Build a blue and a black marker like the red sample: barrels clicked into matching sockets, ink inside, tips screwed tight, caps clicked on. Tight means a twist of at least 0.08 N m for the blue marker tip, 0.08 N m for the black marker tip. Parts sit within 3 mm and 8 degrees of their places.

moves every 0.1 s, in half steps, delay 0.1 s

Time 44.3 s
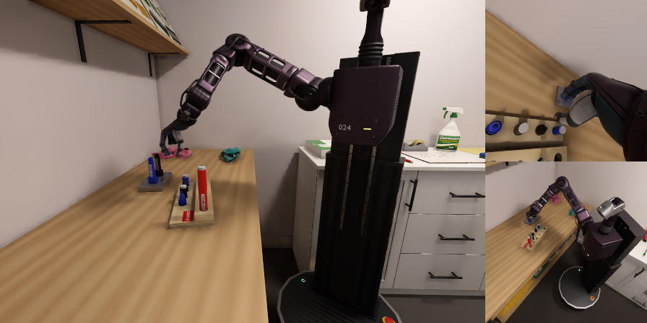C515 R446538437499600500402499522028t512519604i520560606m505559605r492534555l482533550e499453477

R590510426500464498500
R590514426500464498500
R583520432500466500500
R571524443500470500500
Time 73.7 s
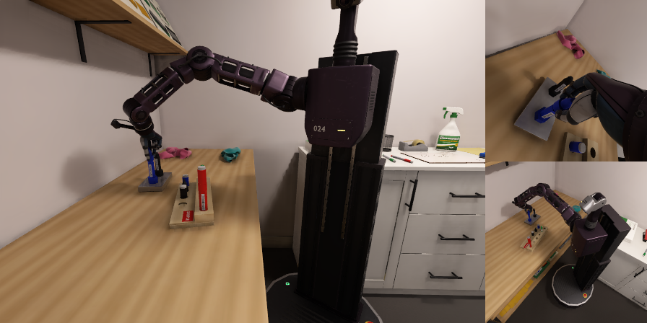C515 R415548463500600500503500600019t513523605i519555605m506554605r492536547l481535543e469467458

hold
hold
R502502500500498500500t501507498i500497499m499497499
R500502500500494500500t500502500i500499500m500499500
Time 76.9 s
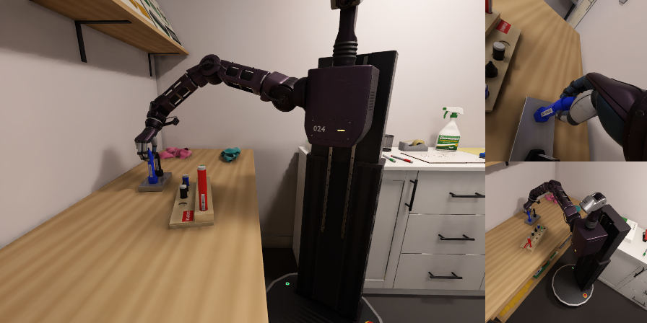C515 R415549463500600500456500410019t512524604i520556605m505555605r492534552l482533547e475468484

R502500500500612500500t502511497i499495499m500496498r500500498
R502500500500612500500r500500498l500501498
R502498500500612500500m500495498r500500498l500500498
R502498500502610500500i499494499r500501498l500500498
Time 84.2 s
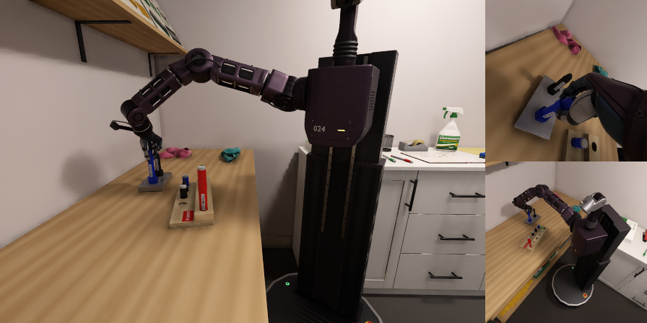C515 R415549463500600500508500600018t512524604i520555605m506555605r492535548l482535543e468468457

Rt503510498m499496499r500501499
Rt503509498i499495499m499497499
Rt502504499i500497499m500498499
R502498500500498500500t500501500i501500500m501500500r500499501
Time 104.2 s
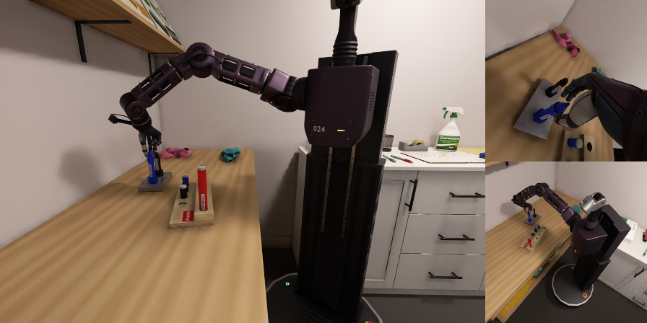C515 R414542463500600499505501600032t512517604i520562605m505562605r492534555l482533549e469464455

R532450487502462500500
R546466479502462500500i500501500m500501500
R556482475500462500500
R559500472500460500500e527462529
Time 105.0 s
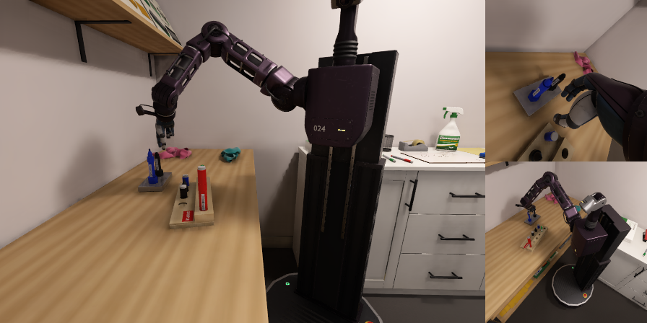C515 R432537455500600500455500589034t512516604i520563605m505563605r492534555l482533550e480446465

R553532473500462498500e498512527
R550536476500462498500
R546540477500460500500
R544544478500460500500
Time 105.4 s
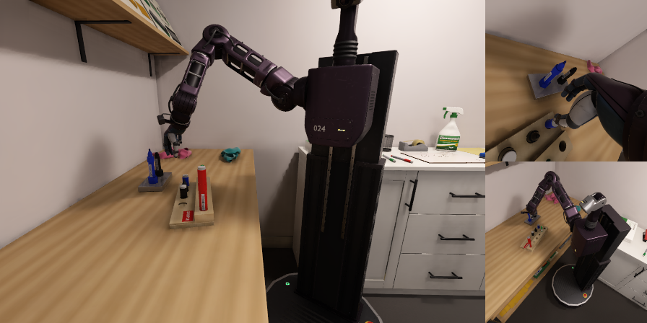C515 R441543450500600500433500575034t512516604i520563605m505563605r492534555l482533550e480448470

R544546478500460500500
R537546483498462500500
R530546487498466500500
R521540491500472498500
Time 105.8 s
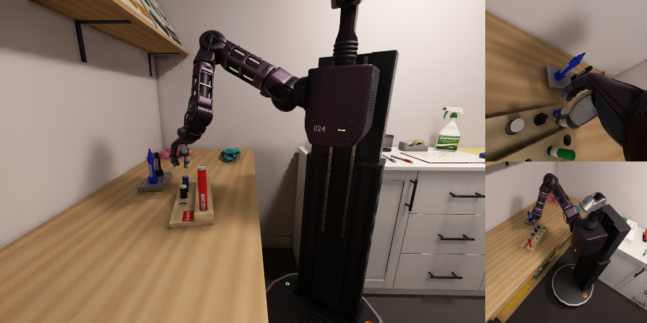C515 R449552446500600500416500554034t512516604i520563605m505563605r492534555l482533550e478452470

R513532495500478500500
R507522496500486500500
hold
hold
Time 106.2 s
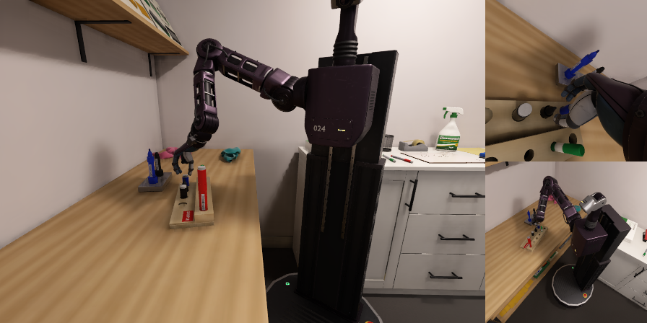C515 R451558445500600500410500543034t512516604i520563605m505563605r492534555l482533550e475458472

hold
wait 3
R500500498e501498494
hold
hold
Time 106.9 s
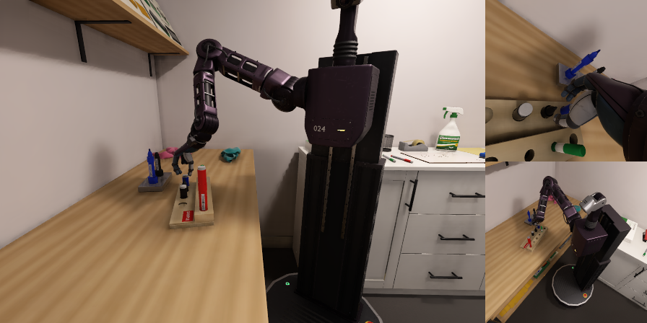C515 R451558445500600500410500543034t512516604i520563605m505563605r492534555l482533550e475458472

hold
R502514500
R502528500m500499500
R500542498t501505500i500498500m500497499r500500499l500500499
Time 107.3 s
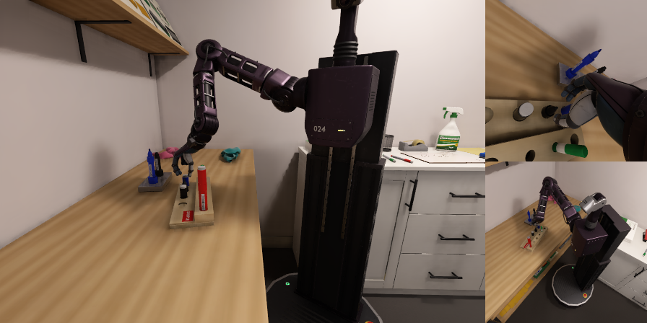C515 R451560445500600500410500543034t512516604i520563605m505563605r492534555l482533550e475459471

R500546498t500500501i500501501m500499500r500499500l500499500
R500542500t500504500i500498500m500498500e484544500
R502536500t500499500i500501500m500501500r500500501l500500501
R503530497i500498500m500499500
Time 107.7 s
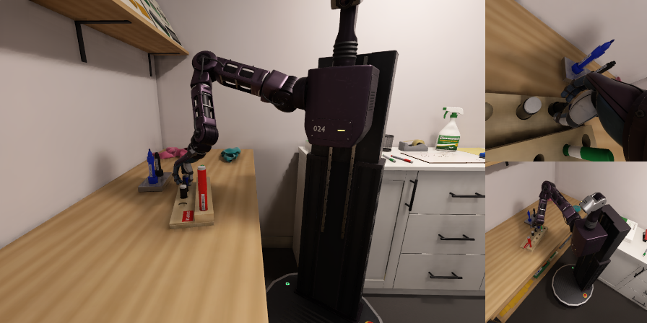C515 R450568445500600500410500543030t513519604i520562605m505561605r492533555l482532550e471468472

R502524500t500499500e495534513
R502514500e499526513
hold
hold
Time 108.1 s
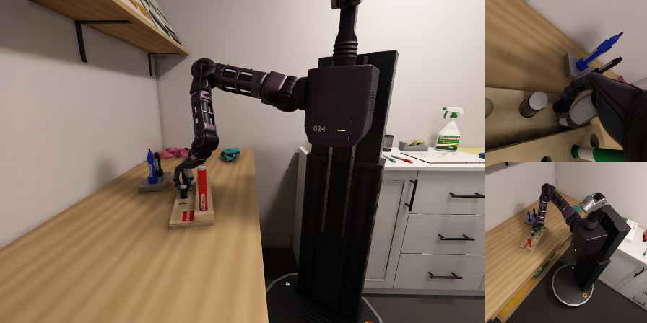C515 R450572445500600500410500543030t513518604i520561606m505560605r492534556l482533550e470473473

Rt500504500i500494500m500495500
hold
Rt500504500i500494500m500495500
Rt500504500i500496500m500496500
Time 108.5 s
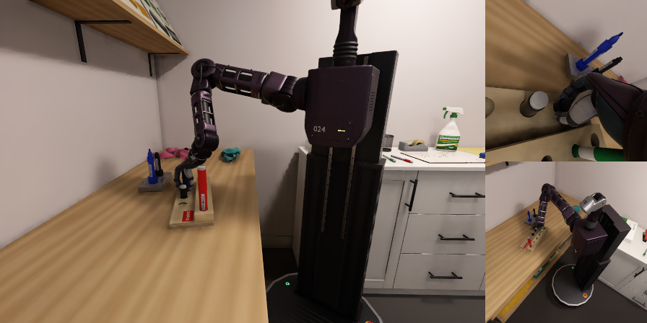C515 R450572445500600500410500543022t513521604i520556606m505556605r492534556l482533550e470474473

Rt500499500i500499500m501500500
Rt500504499i500497499m500498499r500500499l500500499
Rt501507498i499496498r500500497l500500498
Ri499497499m500497499
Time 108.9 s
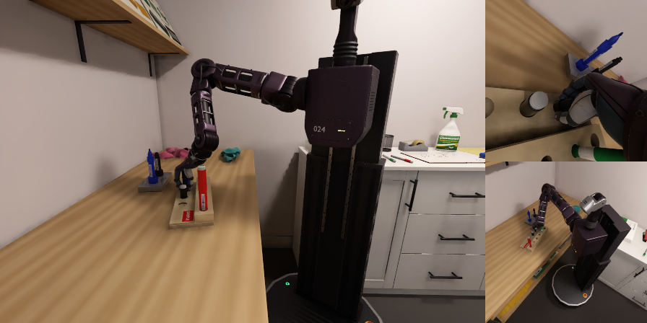C515 R450572445500600500410500543021t513521604i520554605m505555605r492534555l482533550e470474473

Rt501505499l501500498
Rr500500498l501500498
Rr500500498
Rt500505499l500500498
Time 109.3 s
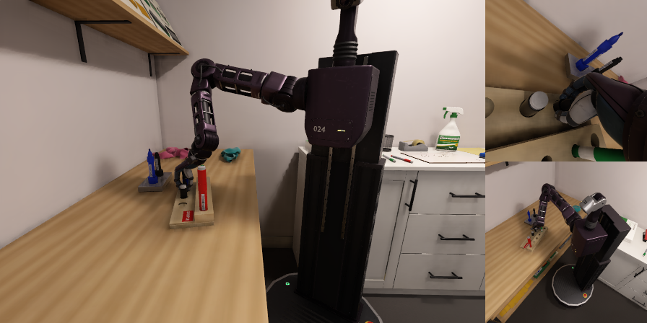C515 R450572445500600500410500543020t513522604i520554605m505555605r492534552l483533547e470474473

R502488500
R500468500r499501499l500501499
R493442506500504500500
R483418516500508500500e531416503
R470408531500512500500e542400503
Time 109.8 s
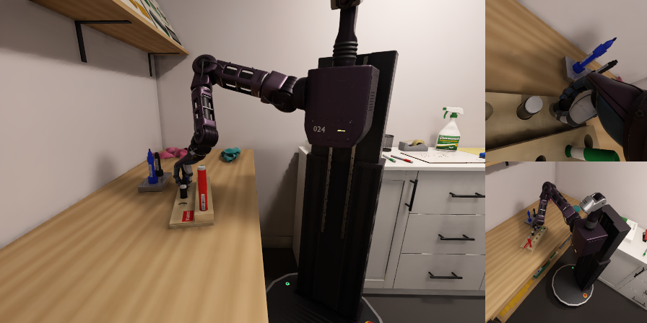C515 R450567446500600500410500544020t513522604i520554605m505555605r491534551l482534546e472468474

R457410547500512500500t500506499i500496499r500501499e550402503
R446418558502514500500l500500499
R437428566502512501500t500507499m500497499
R430438570502512501500t501507499r500500499
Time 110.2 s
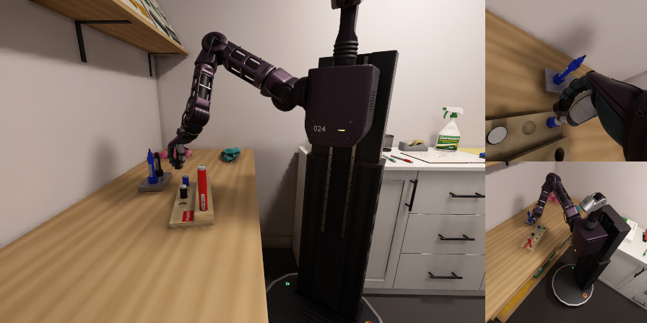C515 R442550454500600499414501551020t512522604i520554605m506555605r491535550l482534545e480450475

R427446574500512500500r500500499
R425454577500514500500m499496499e512484499
R425462577500512502500l500501499
R430472572502512501500
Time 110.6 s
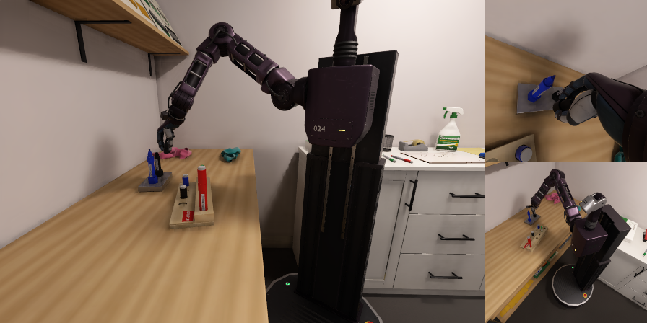C515 R428540468500600499418501558019t513522604i520554605m505555605r491535549l482534545e486444477

R437484564502510500500
R450498551502508500500
R467510534500506502500
R484512518500504502500
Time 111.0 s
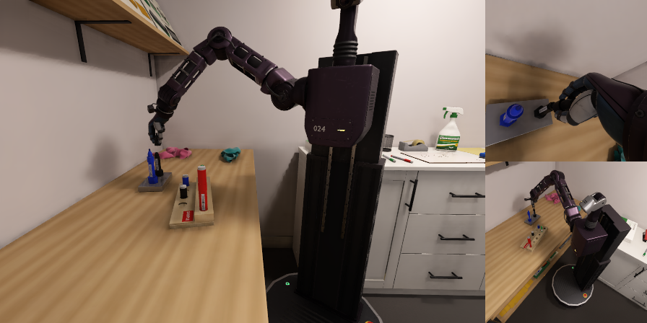C515 R415536481501600500423501563019t513522604i520554605m505554605r491535549l482535544e484448479

hold
R500500500
hold
hold
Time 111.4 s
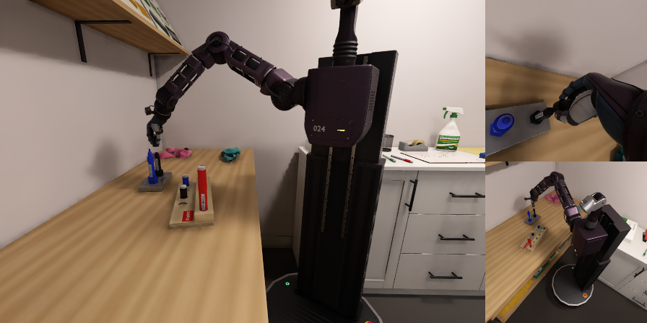C515 R413538484500600500424500565019t513522604i520554605m505554605r491535549l482535544e483450480

R502514500
R502526500
R501534498e484522493
R501532498
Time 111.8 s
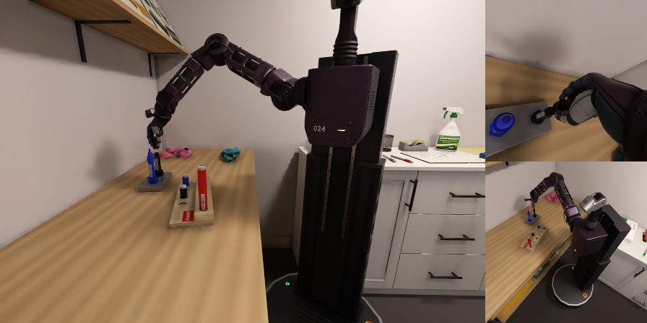C515 R413541484500600500424500565019t513522604i520554605m505554605r491535549l482535544e482452480

R503526497
R504520499
R502516500
R502514500
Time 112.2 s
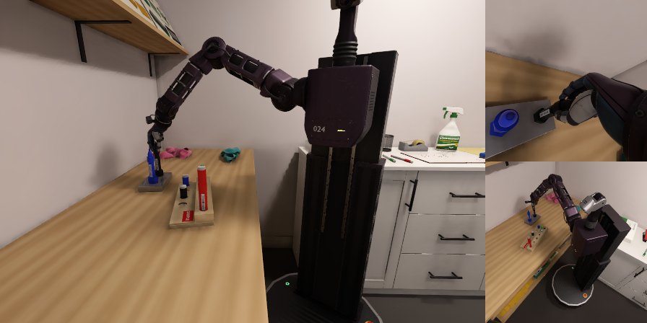C515 R413546484500600500424500565019t513522604i520554605m505554605r491535549l482535544e480455479

R502508500
hold
hold
R504502501502514500500t501509498i499496499r500501499
R505502503502530500500
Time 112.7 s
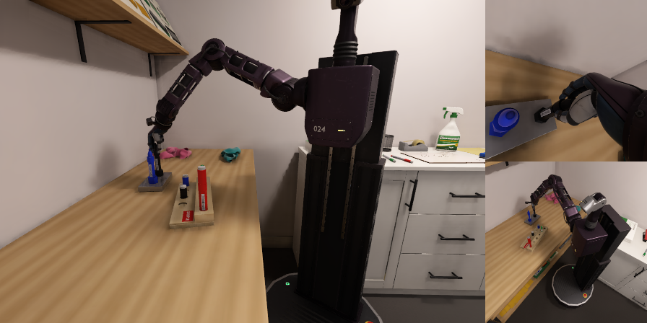C515 R413547484500600500424500565019t513522604i520554605m505554605r491535549l482535544e479456480

R504502501500554500500r500501499l500500499
R502502500500572500500r500500499e476530477
R502502500500584500500
R502502500500586500500
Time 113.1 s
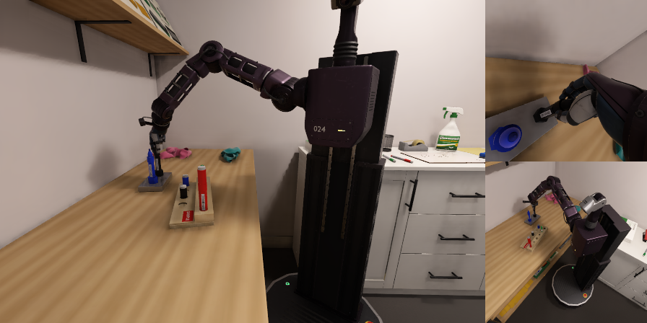C515 R413547484500600500447500585019t512523604i520553605m505554605r492536548l481535543e476459477

R504502499500588500500
R504502501500586498500e469552456
R504502499500570498500e474542449
R503502497500550500500
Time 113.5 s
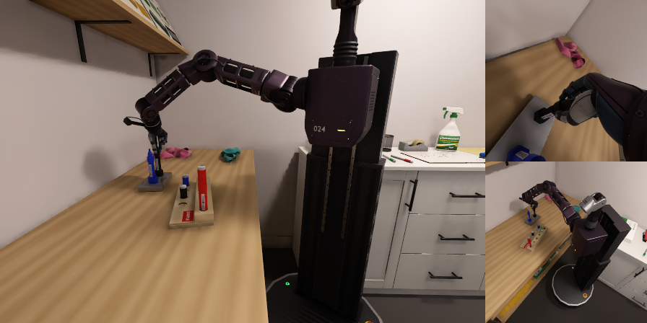C515 R413547484500600500501500600019t512523604i520553605m505554605r492536547l481535543e471468471

R503500497500526500500
hold
hold
hold
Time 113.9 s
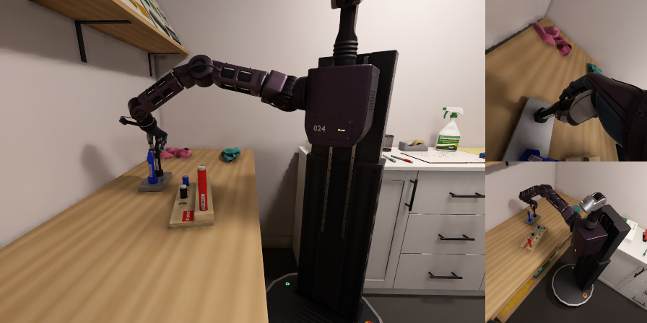C515 R413547484500600500523500597019t512523604i520553605m505554605r492536547l481535543e468472466

R504502499500498500500t501504499i500498499m500498499
R504502499500496500500t500499500i500499500m500499500e501498494
R504504501500486500500t500498500i500502500m500502500
R504504501500470500500t500496500i500505500m500505500
R502502501500440500500t500496500i500505500m500505500
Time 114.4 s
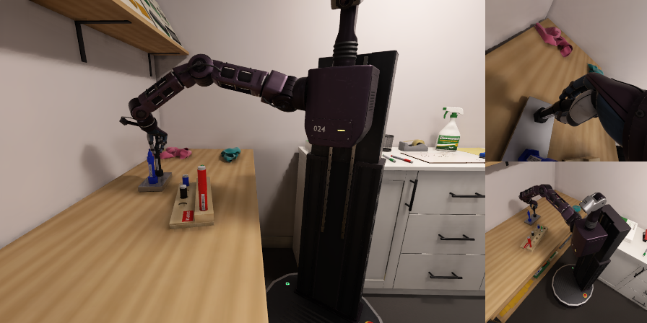C515 R413548484500600500520500598021t512521604i520554605m505555605r492536547l481535543e469471466

R502500501500410500500m500504500
R504498499500392500500e532438532
R506498499500388500500t501500500i500502500r500500501l500499503
R504498499500388500500r500498505
